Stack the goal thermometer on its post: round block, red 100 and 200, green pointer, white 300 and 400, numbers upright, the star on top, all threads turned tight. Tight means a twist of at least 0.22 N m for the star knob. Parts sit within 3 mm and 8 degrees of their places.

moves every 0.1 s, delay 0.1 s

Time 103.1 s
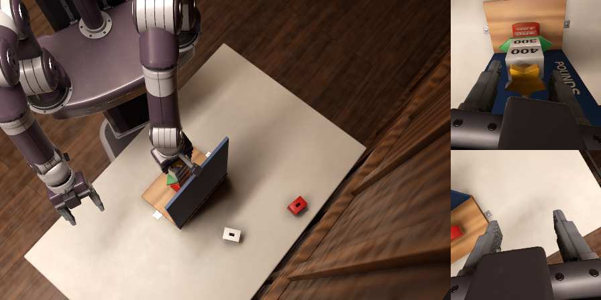C572 R415805302523588458413500451071e396691353 L473797338500600499566500575065e473687381

L500501500500444499500
L500501500500444499500
L500501500500444500500
L500500501499444500500
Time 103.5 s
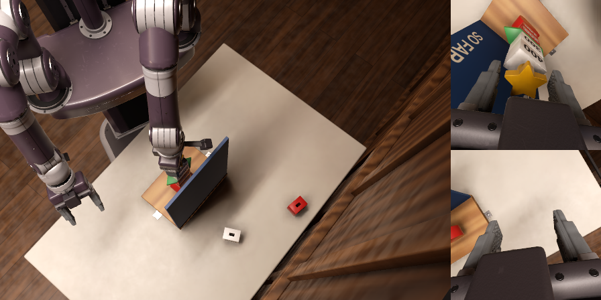C572 R415805302523588458413500451071e396691353 L473797337501600500491500600065e473687381

L500501501499444500500
L500501501500444500500
L500501500500445500500
L500500500500445500500
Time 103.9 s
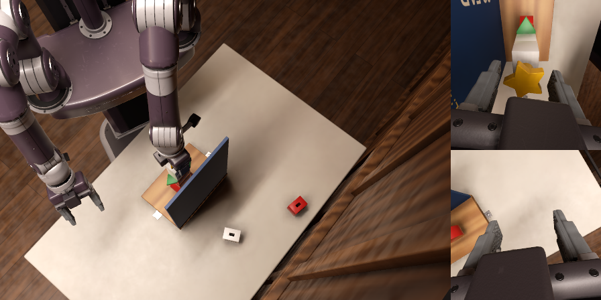C572 R415805302523588458413500451071e396691353 L473797338500600499422500562065e473687381

L500500500500444500500
L500500501500444500500
L500501501500445500500
L500501501500444500500
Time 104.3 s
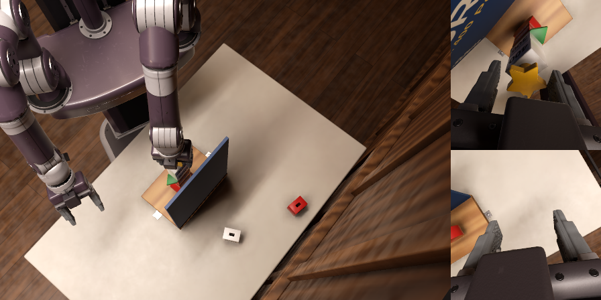C572 R415805302523588458413500451071e396691353 L473797338500600500401500487065e473687381

L500501500500444499500
L500501500500444499500
Re500499499 L500500500499445500500e500502504
L500500501499445500500
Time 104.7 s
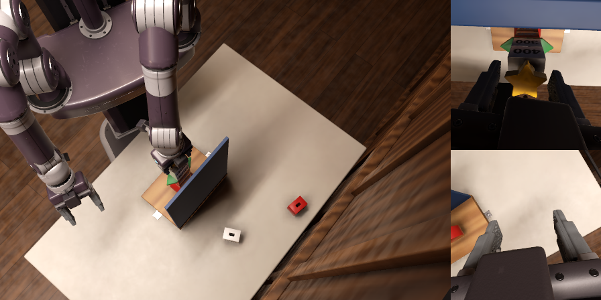C572 R415805302523588458413500451071e396691353 L473797337501600500441500419065e473687381

L500501501499444500500
L500501501500444500500
L500501501500444500500
L500500500500444500500
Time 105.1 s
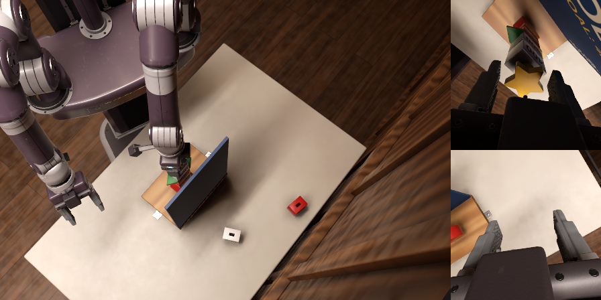C572 R415805302523588458413500451071e396691353 L473797338500600500518500402065e473687382

L500500500499444499500
L500501501499445499500
L500501501500448500500
L500501500500466500500
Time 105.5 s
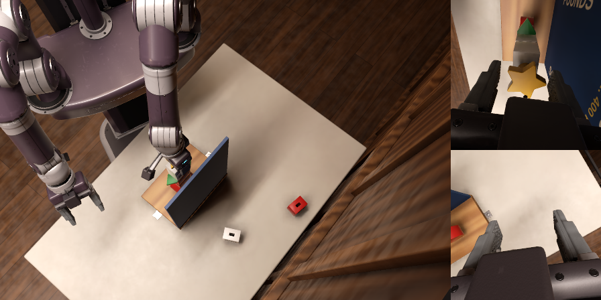C572 R415805302523588458413500451071e396691353 L473797338501600499583499444065e473687382

L500501500
hold
L500501501500500500478
hold
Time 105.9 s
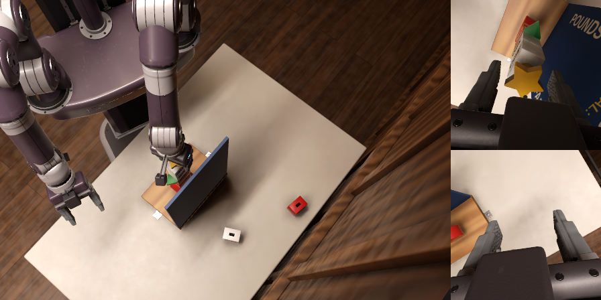C572 R415805302523588458413500451071e396691353 L473797338500600500593499462065e473687382

hold
hold
L500501501500504500500
L500501501500523500500
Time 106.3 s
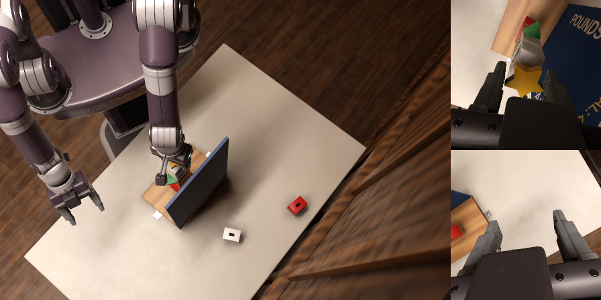C572 R415805302523588458413500451071e396691353 L473797338500600500592500462052e473687382

L500501501500543500500
L500501501500554500500
L500501501500556500500
L500501501501555500500
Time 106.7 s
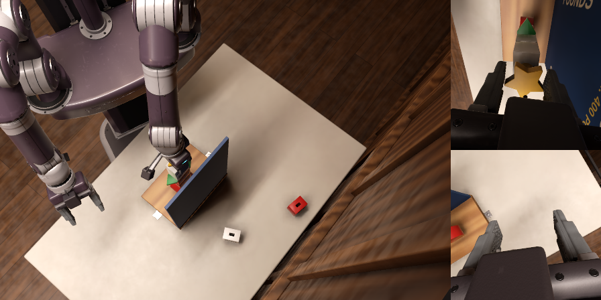C572 R415805302523588458413500451071e396691353 L473797338501600499554499416052e473687382

L500501501501555500500
L500501501501556501500
L500501501501556501500
L500501501501556500500
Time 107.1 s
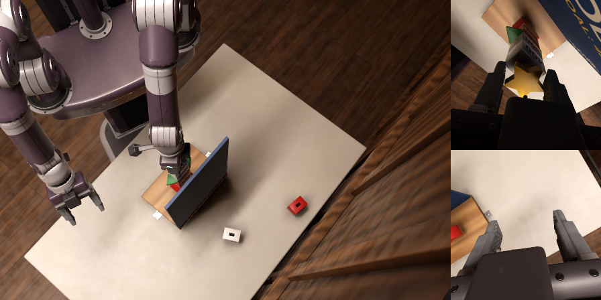C572 R415805302523588458413500451071e396691353 L473797337500600499487499401052e473687382

L500501501501556500500
L500501501501556500500
L500501501501556500500
L500501501501556500500
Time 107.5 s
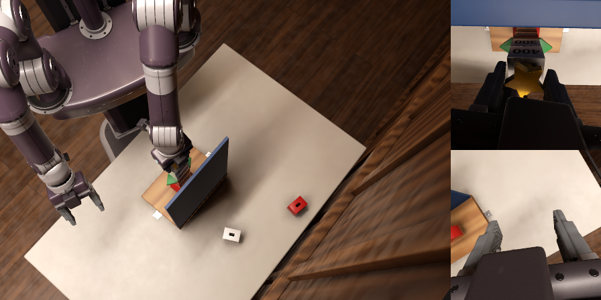C572 R415805302523588458413500451071e396691353 L473797337500600499414499450052e473687382

L500501501501556499500
L500501501501556499500
L500501501501555499500
L500501501501556499500
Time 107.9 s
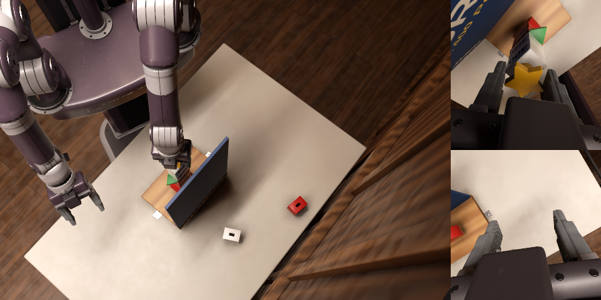C572 R415805302523588458413500451071e396691353 L473797337500600499404500527052e473687382

L500501501501556499500
L500501501500556499500
L501501501500556500500
L501501501500556500500
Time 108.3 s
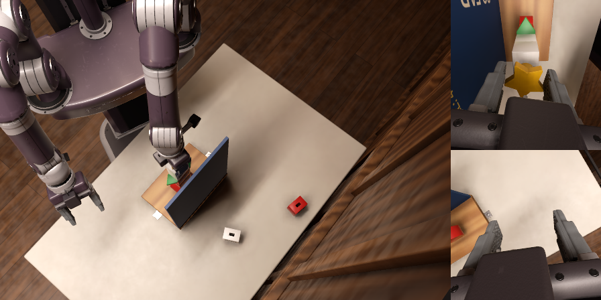C572 R415805302523588458413500451071e396691353 L473797337500600499454501589052e473687381

L501501501500555500500
L501501501500555500500
L501501501500556500500
L501501501500556500500
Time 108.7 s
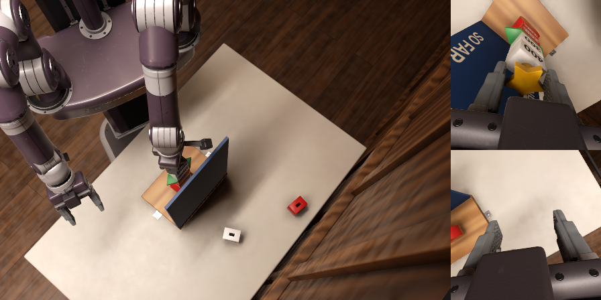C572 R415805302523588458413500451071e396691353 L473797337500600499532501595052e473687381

L501501501500556500500
L500501501501556500500
L500501501501552500500
L500501501500534500500
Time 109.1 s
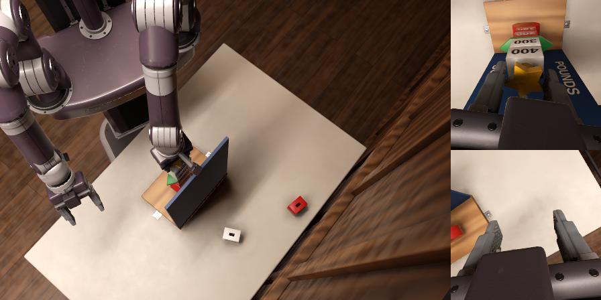C572 R415805302523588458413500451071e396691353 L473797338500600499590500543052e473687381

hold
hold
hold
L501501501500500500513
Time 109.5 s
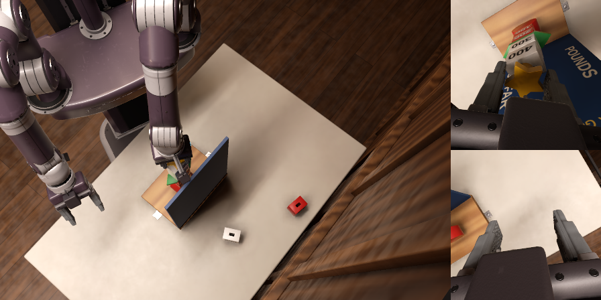C572 R415805302523588458413500451071e396691353 L473797338500600499597500524052e473687381

hold
hold
hold
L499500500500488500500
